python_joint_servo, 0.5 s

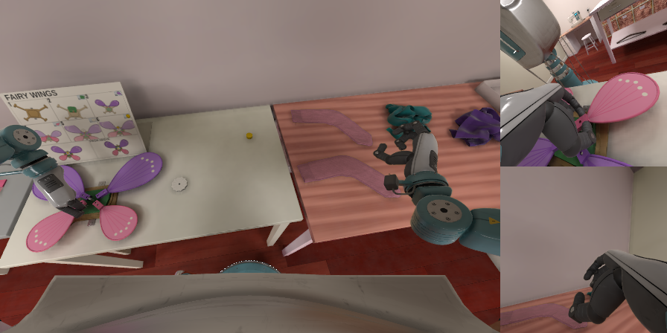R joints 42 83 -80 137 -42 -75 153, 468 -344 196, 79 20 -57, 55 -64 54, 17, tips 17 25 106, 17 70 108, 6 44 74. L joints 64 68 -82 64 110 -93 -138, 340 506 25, -12 9 -99, 65 76 -1, 4, tips 18 -33 107, 18 -59 108, 7 -45 62. Torso joints 229. Base. Head 0 60. Camera 168 0 575, 50 0 -87, 0 -100 0
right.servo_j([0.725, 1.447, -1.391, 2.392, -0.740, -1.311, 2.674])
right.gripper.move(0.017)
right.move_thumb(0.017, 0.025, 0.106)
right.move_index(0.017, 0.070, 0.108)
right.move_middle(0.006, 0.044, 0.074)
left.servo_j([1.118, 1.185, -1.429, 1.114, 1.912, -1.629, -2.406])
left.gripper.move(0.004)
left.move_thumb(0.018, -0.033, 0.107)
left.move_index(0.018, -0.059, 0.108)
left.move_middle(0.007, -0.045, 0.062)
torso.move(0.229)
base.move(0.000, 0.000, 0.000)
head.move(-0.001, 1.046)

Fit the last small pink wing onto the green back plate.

right.move_thumb(0.017, 0.024, 0.106)
left.servo_j([1.103, 1.151, -1.430, 1.060, 1.914, -1.629, -2.433])
left.gripper.move(0.000)
left.move_thumb(0.019, -0.049, 0.098)
left.move_index(0.022, -0.042, 0.098)
head.move(-0.003, 1.045)
